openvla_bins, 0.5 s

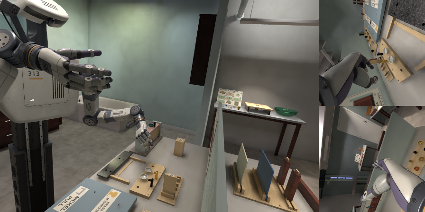R -147 -108 426, 89 -13 44, 41 65 -64, 96, tips 15 -12 123, 21 106 124, 4 106 125, -13 107 122, -28 104 102. L -52 218 922, 64 76 -6, 31 -19 93, 14, tips 15 -26 124, 15 -67 126, 6 -43 74, -10 -40 66, -22 -39 60. Base. Camera 579, 11 -96 -24

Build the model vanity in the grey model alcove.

128 128 128 128 128 128 255 128 128 128 128 128 128 128 128 128 128 128 128 128 128 128 129 170 50 128 128 126 39 128 128 128 128 128 128 128 128 128 128 128 128 128 128 128 128 128 128
